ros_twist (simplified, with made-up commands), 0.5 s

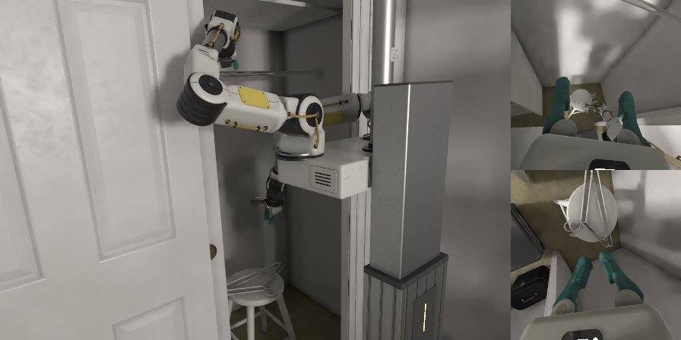R 477 -15 831, 38 0 -92, 92 -1 38, 12. L 394 202 1444, 79 -38 -49, -37 -92 11, 72. Camera -565 750 1349, 81 -55 -23, -57 -82 -5

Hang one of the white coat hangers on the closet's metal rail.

right_twist: {linear: {x: -0.001, y: 0.003, z: -0.011}, angular: {x: -0.01, y: 0.00, z: 0.01}}
right_gripper: {position: 0.012}
left_twist: {linear: {x: 0.000, y: 0.001, z: -0.002}, angular: {x: 0.00, y: 0.00, z: 0.00}}
left_gripper: {position: 0.072}
